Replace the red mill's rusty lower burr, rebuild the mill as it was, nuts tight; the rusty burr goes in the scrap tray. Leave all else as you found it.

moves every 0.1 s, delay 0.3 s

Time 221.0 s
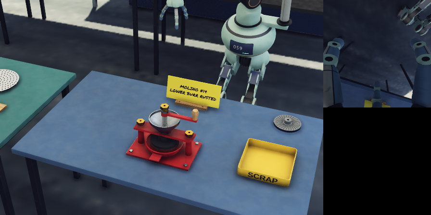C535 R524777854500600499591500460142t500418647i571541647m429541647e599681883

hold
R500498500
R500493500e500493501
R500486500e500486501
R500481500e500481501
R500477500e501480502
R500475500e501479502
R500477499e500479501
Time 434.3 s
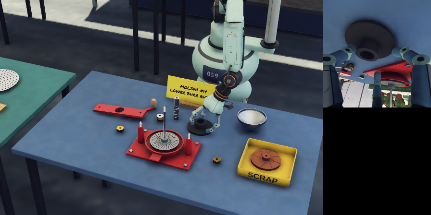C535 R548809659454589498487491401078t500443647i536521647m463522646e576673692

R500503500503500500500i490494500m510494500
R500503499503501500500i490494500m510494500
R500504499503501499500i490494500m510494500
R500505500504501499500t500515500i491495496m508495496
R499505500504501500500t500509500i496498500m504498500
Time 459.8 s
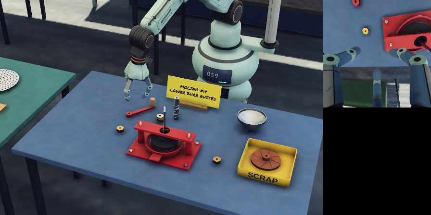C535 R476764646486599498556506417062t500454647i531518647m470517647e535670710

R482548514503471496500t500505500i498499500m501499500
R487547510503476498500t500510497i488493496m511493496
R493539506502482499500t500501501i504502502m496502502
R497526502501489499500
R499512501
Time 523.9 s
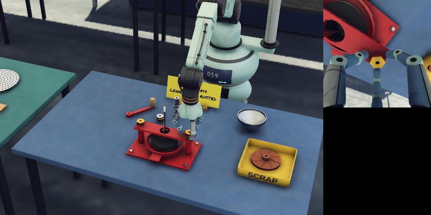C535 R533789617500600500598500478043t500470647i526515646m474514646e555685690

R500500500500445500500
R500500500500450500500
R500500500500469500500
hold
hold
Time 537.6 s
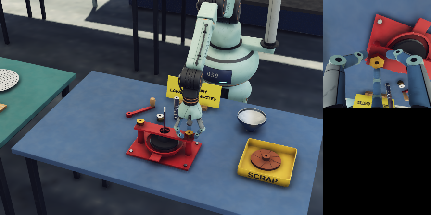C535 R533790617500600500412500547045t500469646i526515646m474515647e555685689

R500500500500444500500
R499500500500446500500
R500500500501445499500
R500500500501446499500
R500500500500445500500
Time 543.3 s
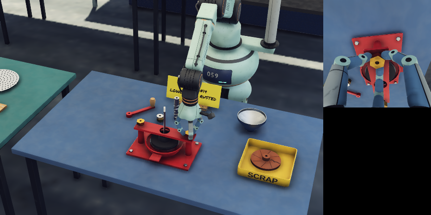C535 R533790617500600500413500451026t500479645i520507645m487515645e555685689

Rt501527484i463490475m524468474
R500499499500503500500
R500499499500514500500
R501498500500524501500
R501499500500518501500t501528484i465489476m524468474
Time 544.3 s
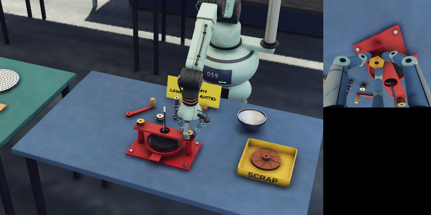C535 R532790617500600500402500478025t500478645i518509645m485513645e555685689

R501498500500523500500t501528484i465490477m523466473
R501499499500518501500
R501499499t501529484i465490477m522465473
hold
Rt501529484i466491478m521464473
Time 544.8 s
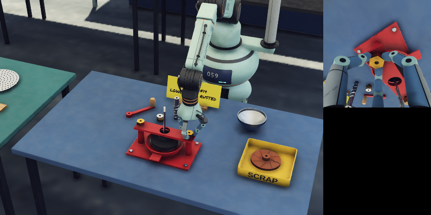C535 R532790617500600500400500494025t500478645i518509645m486513645e555686689

R501499499500504500500
R501499499500512500500t501529483m521463472
R501499499500519500500t501529483
R501499499500515500500t501529483
Rt501529483m520462472
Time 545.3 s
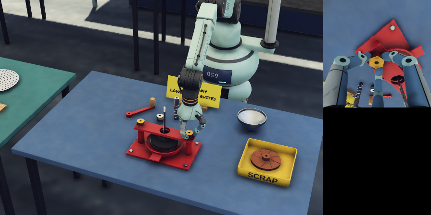C535 R532790617500600500400500502025t500478645i518509645m486513645e555685689

Rt501529483i465492478
Rt501529483
R501499498500505501500t501529483m520462473
R501499498500512501500t501529483
R501499498500518500500t502529483
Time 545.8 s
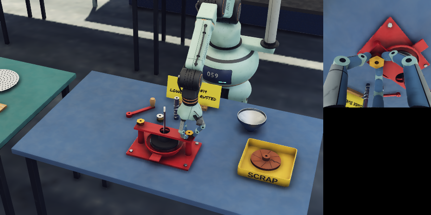C535 R533790617500600500401500516026t500478645i519509645m486514645e555685689

R500499499500515500500t502529483m520461472
Rt501531481i468495480m522459470
Rt501531481i470497481
Rt501531482m522459470
Rt501524488i476494486m524467475
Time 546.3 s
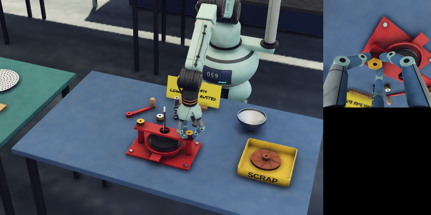C535 R532790616500600500405500532024t500478645i515506644m485515646e555686689

R503498503t500508497i491499497m508487495
Rt500499500i501501500m499500500
R502498502t500497500i502502500m497501500
R502498502t500495500i503503499m495501500
R501496502t500481501i517512501m482506500
R500493501t500471501i531521500m469511500
R500485500t500463501i539526500m464515500
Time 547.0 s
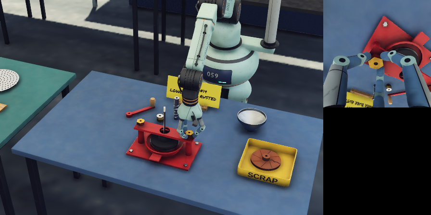C535 R532790616500600500406500533029t500476645i518507645m484518646e555686689

R501478501t500462500i536523500m464516500
R504476503500499500500t500476500i525515500m474513499
R510476506500497500500t500487500i513507500m485508499
R523483514500492500500t500493499
R535491522500488500500m498501500
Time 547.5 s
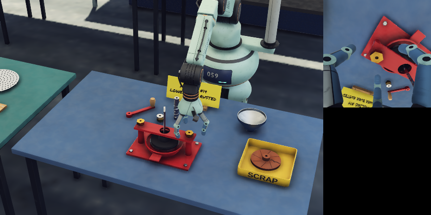C535 R533783617500600500406500534111t500436647i556532647m447532647e556682691

R542497527500485500500
R544501528501483500500t500500499
R545504529501480499500t500501500
R544505528501479499500
R544506528500479499500
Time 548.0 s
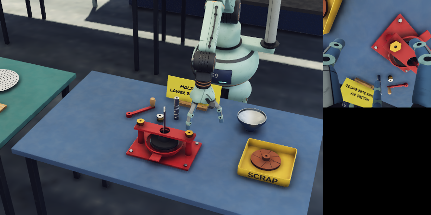C535 R547776626499600499402500517142t500420646i569539647m432540646e563668698

R543507528500479499500
R543507527501478500500
R543508527501479500500
R544509528501480499500
R543509528500482499500
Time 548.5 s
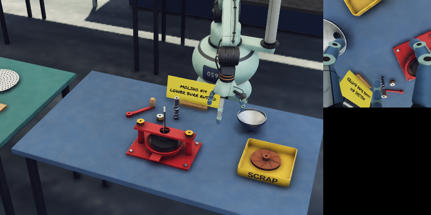C535 R571779641500600499402500479142t500421646i569539647m432540647e574658706

R542509527500484499500
R538508525501487500500
R529506519501491500500
R519505512500495499500
R509502505
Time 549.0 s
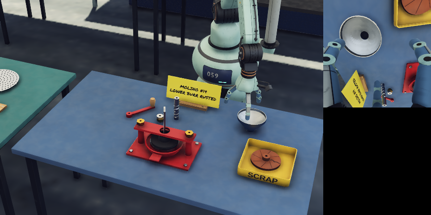C535 R594784657500600500416499445142t500421646i569539647m432540647e585654710

hold
hold
hold
hold
hold
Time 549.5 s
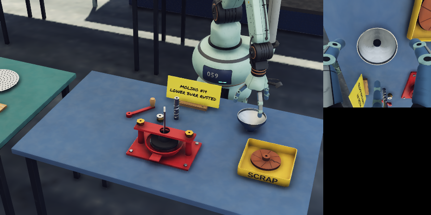C535 R603786662500600500422500438142t500421646i569539647m432540647e589653711

R500501500
hold
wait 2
R500506500
R500512500
R500520500
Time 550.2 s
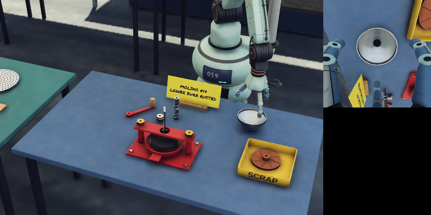C535 R603786662500600500422500438142t500421646i569539647m432540647e589653711

R500525500
R500525500
R500521500
R500516501
R500511501
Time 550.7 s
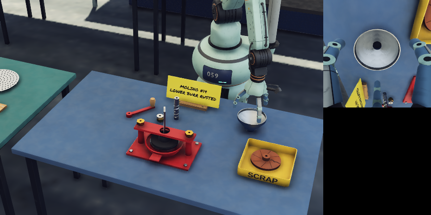C535 R603794662500600500421500438142t500421646i569539647m432540647e590658706

R500505500
hold
hold
Rt500506500i495497500m505497500
Rt500512500i489494500m510494500
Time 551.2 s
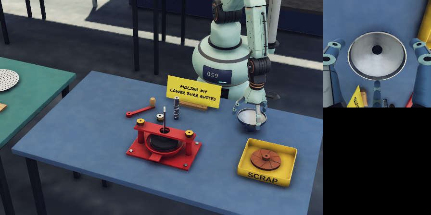C535 R603802662500600500421500438142t500421646i569539647m432540647e591663701

R500501500t500512500m510494500
Rt500509500i490495500m509494500
Rt500501501i499500500m501499500
Rt500497501i496497501m505497501
Rt500501502i491494502m510494502
Rt500505502i487493502m513493502
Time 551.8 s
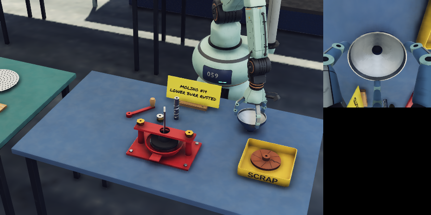C535 R603802662500600500421500438121t500432646i559534646m441535646e591663701

R500499500m511494502
R500496500t500510501i486493501m514493501
R500491500
R499479500
R497468499
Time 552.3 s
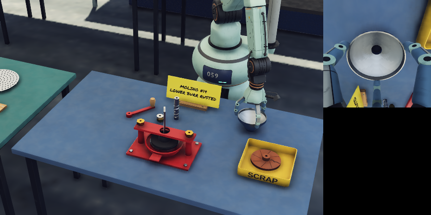C535 R603802662500600500421500438119t500430648i557532647m442533647e591663701

R491458497
R483452493
R475452490
R469457488
R464461486
